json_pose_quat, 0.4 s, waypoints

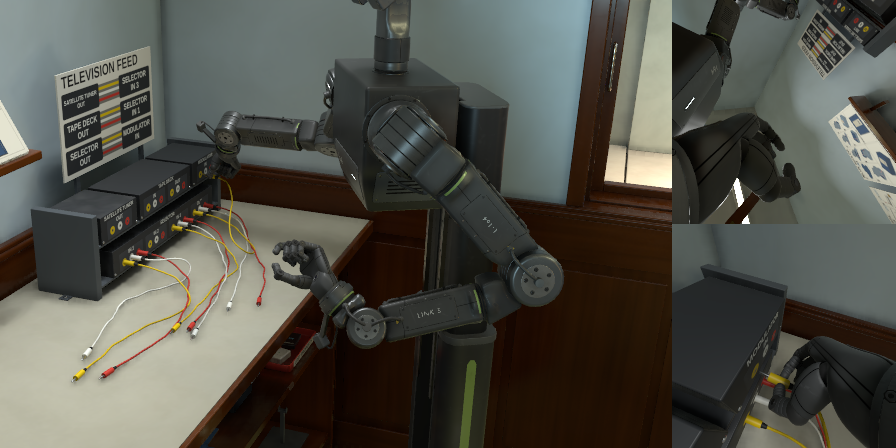R 323 -746 139, 48 -11 -87, -54 -82 -20, 2, tips 16 27 91, 16 46 92, 6 37 56, -8 35 50, -18 34 46. L 286 155 291, 91 3 41, 17 89 -43, 11, tips 14 -23 91, 14 -56 92, 6 -37 63, -8 -34 56, -18 -33 50. Base. Camera 481 1547 892, -20 -91 -36, -98 20 3
{"right": {"position": [0.323, -0.746, 0.139], "rotation": [0.025, -0.919, 0.300, -0.256], "gripper": 0.002, "thumb": [0.016, 0.027, 0.091], "index": [0.016, 0.046, 0.092], "middle": [0.006, 0.037, 0.056], "ring": [-0.008, 0.035, 0.050], "little": [-0.018, 0.034, 0.046]}, "left": {"position": [0.286, 0.155, 0.291], "rotation": [0.816, -0.141, 0.526, -0.193], "gripper": 0.011, "thumb": [0.014, -0.023, 0.091], "index": [0.014, -0.056, 0.092], "middle": [0.006, -0.037, 0.063], "ring": [-0.008, -0.034, 0.056], "little": [-0.018, -0.033, 0.050]}, "base": [0.000, 0.000, 0.000]}

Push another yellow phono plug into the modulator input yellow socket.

{"right": {"position": [0.330, -0.750, 0.139], "rotation": [0.024, -0.920, 0.296, -0.257], "gripper": 0.000, "thumb": [0.016, 0.030, 0.089], "index": [0.016, 0.043, 0.090], "little": [-0.017, 0.034, 0.046]}, "left": {"position": [0.285, 0.155, 0.291], "rotation": [0.817, -0.142, 0.525, -0.194], "thumb": [0.014, -0.022, 0.091], "index": [0.014, -0.055, 0.092], "ring": [-0.009, -0.034, 0.055], "little": [-0.017, -0.033, 0.050]}}
